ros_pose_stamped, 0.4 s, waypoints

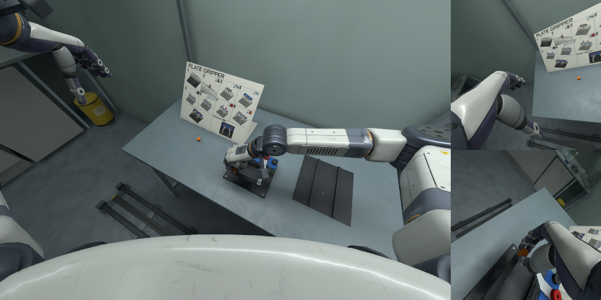R 406 -33 93, 0 0 -100, 22 98 0, 9, tips 14 34 124, 24 58 125, 6 58 125, -10 43 56, -22 42 51. L 472 337 413, 0 0 -100, -100 0 0, 96, tips 15 12 123, 21 -106 124, 4 -106 125, -13 -107 122, -28 -104 102. Camera 122 1 628, 58 1 -82, 1 -100 0
right_pose: {position: {x: 0.4064, y: -0.0328, z: 0.0934}, orientation: {x: 0.111, y: 0.994, z: 0.001, w: 0.000}}
right_gripper: {position: 0.0095}
right_thumb: {thumb_x: 0.0140, thumb_y: 0.0336, thumb_z: 0.1242}
right_index: {index_x: 0.0239, index_y: 0.0578, index_z: 0.1254}
right_middle: {middle_x: 0.0057, middle_y: 0.0584, middle_z: 0.1247}
right_ring: {ring_x: -0.0105, ring_y: 0.0426, ring_z: 0.0557}
right_little: {little_x: -0.0220, little_y: 0.0419, little_z: 0.0508}
left_pose: {position: {x: 0.4721, y: 0.3367, z: 0.4129}, orientation: {x: 0.708, y: -0.707, z: 0.000, w: 0.000}}
left_gripper: {position: 0.0960}
left_thumb: {thumb_x: 0.0150, thumb_y: 0.0120, thumb_z: 0.1231}
left_index: {index_x: 0.0211, index_y: -0.1057, index_z: 0.1242}
left_middle: {middle_x: 0.0040, middle_y: -0.1062, middle_z: 0.1253}
left_ring: {ring_x: -0.0126, ring_y: -0.1069, ring_z: 0.1215}
left_little: {little_x: -0.0281, little_y: -0.1044, little_z: 0.1022}

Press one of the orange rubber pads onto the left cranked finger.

right_pose: {position: {x: 0.4063, y: -0.0328, z: 0.0919}, orientation: {x: 0.111, y: 0.994, z: 0.004, w: 0.002}}
right_gripper: {position: 0.0000}
right_thumb: {thumb_x: 0.0182, thumb_y: 0.0579, thumb_z: 0.1139}
right_index: {index_x: 0.0208, index_y: 0.0445, index_z: 0.1197}
right_middle: {middle_x: 0.0058, middle_y: 0.0482, middle_z: 0.1196}
right_ring: {ring_x: -0.0107, ring_y: 0.0425, ring_z: 0.0557}
right_little: {little_x: -0.0211, little_y: 0.0407, little_z: 0.0522}
left_pose: {position: {x: 0.4724, y: 0.3362, z: 0.4128}, orientation: {x: 0.708, y: -0.707, z: 0.000, w: 0.000}}
